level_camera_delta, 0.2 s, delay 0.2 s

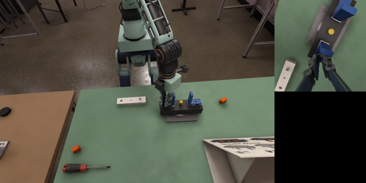R 71 598 421, 1 100 0, 65 -1 -76, 9. Base. Camera 705, -8 77 63, 99 10 0

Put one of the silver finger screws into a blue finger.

R498504506500604500491 B500500500
